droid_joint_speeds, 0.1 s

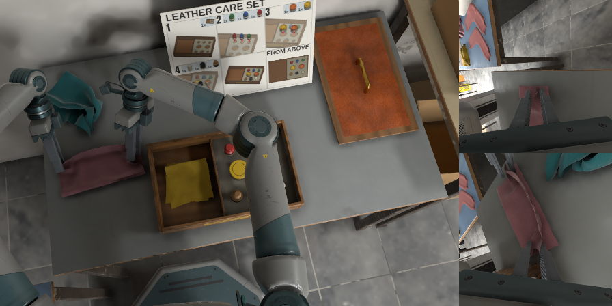R joints 84 7 -79 68 -65 99 -172, 566 76 30, -52 24 -82, 67 -48 -56, 20. L joints 105 31 -125 72 133 -104 127, 565 289 28, -65 0 -76, 76 8 -64, 20. Torso joints 518. Base. Camera 145 -124 1264, 29 -6 -95, -17 -99 1

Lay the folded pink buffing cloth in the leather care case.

[0.02, -0.07, 0.24, -0.24, -0.10, 0.28, -0.06, 0.84, 0.02, -0.14, 0.03, -0.37, 0.03, -0.23, -0.15, 0.84, 0.007, 0.000, 0.000, 0.00]
